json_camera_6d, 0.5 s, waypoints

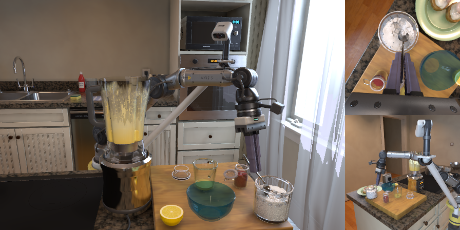R 221 140 684, 12 99 0, -81 9 -58, 6. Camera 464, 1 -97 -25
{"arm": {"position": [0.221, 0.140, 0.684], "rotation": [0.575, -0.072, -0.815, -0.810, 0.093, -0.579], "gripper": 0.006}}

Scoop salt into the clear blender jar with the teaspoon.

{"arm": {"position": [0.229, 0.148, 0.674], "rotation": [0.572, -0.132, -0.809, -0.806, 0.088, -0.585], "gripper": 0.000}}
